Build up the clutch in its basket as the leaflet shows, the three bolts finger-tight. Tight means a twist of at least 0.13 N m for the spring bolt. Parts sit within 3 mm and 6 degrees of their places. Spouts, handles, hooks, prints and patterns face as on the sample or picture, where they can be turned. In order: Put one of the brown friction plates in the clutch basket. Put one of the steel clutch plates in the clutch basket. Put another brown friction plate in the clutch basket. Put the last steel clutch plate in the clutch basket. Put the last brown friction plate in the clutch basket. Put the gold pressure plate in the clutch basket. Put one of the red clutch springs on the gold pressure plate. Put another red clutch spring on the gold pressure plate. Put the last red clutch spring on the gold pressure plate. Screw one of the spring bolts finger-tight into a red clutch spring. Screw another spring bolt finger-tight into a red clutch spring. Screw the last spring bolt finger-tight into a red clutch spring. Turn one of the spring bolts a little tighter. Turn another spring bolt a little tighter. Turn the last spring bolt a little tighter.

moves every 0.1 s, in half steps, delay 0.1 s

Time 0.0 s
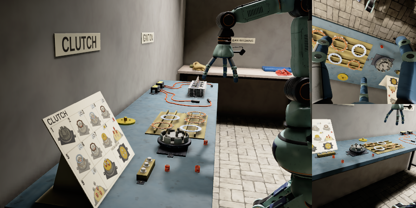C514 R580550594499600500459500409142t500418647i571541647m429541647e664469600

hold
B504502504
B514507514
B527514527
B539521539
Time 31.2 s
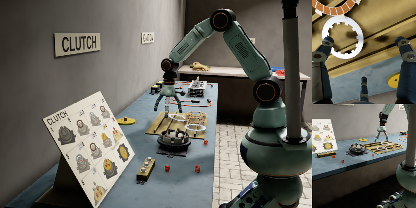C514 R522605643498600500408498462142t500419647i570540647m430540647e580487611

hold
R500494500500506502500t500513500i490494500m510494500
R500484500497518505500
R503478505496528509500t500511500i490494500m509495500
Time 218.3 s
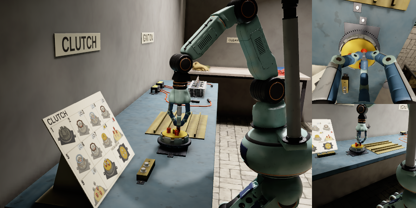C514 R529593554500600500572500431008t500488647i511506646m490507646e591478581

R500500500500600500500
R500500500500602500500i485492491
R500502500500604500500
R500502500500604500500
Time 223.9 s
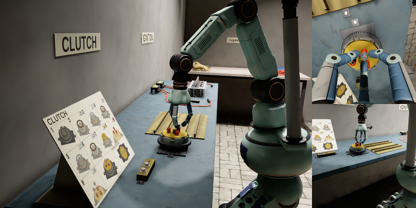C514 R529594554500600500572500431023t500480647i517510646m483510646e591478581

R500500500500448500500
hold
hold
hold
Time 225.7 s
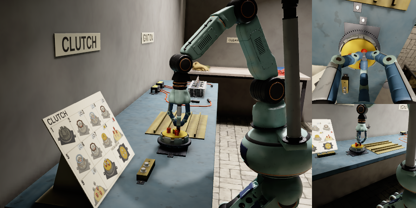C514 R529594554500600500572500431008t500488646i511506646m489506646e591478581

R500500500500600500500
R500500500500602500500
R500500500502602500500
R500500500502602500500
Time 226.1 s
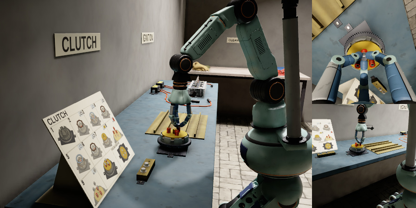C514 R529594554500600500505500400008t500488646i511506646m489506646e591478581

R500500500500604500500
R500500500500602500500
R500500500500602500500
R500500500500602500500
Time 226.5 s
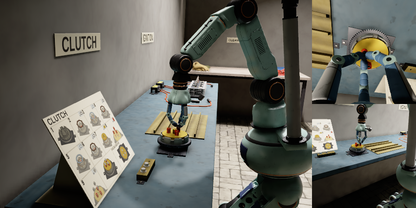C514 R529594554500600500434500425008t500488646i511506646m489506646e591478581

R500500500500604500500
R500500500500604500500
R500500500500604500500
R500500500500604500500
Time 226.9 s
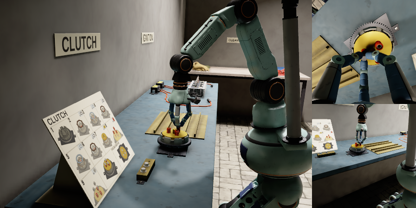C514 R529594554500600500401500484008t500488646i511506646m489506646e591478581

R500500500500602500500
R500500500500604500500
R500500500500602498500
R500500500500602498500
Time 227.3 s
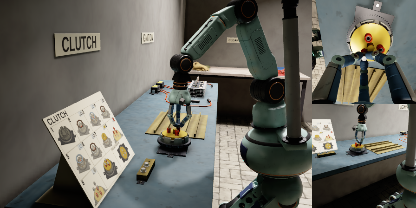C514 R529594554500600499424501565008t500488646i511506646m489506646e591478581

R500502500502604500500
R500502500502604500500
R500500500500602500500
R500500500500602500500
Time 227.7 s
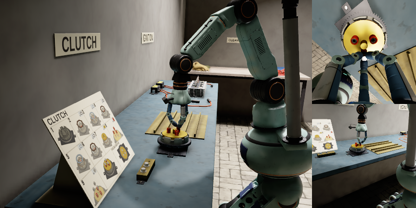C514 R529594554500600500483500598008t500488646i511506646m489506646e591478581

R500502500500602500500
R500502500502604500500
R500502500502598500500
R500502500500590500500
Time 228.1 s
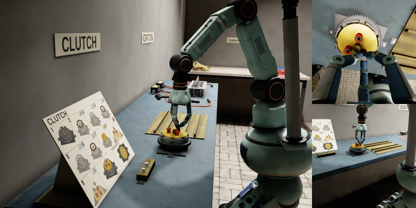C514 R529594554500600500556500583008t500488646i511506646m489506646e591478581

R500502500500566500500
R500500500500532500500
hold
hold
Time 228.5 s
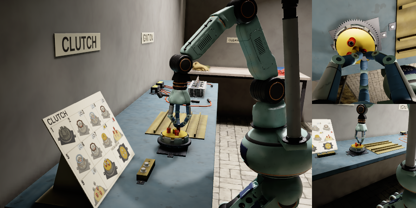C514 R529594554500600500583500555008t500488646i511506646m489506646e591478581

R500500500500486500500t500510495i489493493m511493493
R500500500500468500500t500503498i496498498m504498498
R500500500500438500500t500499500i501500500m499501500
R500500500500408500500t500497500i503501500m498502500
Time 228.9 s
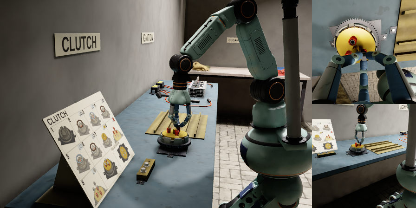C514 R529594554500600500573500569009t500488646i511507646m488506646e591478581

R500500500500396500500t500495500i505502500m496503500
R500500500498396500500t500493500i506503500m495504500
R500500500498396500500
R500500500500394500500t500498500i502501500m498501500
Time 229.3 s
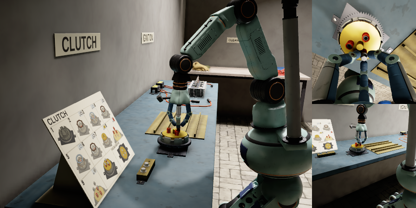C514 R529594554500600500504500600021t500482647i516509646m484509646e591478581

R500500500500394500500
R500500500498394500500
R500500500498392500500
R500500500500394500500
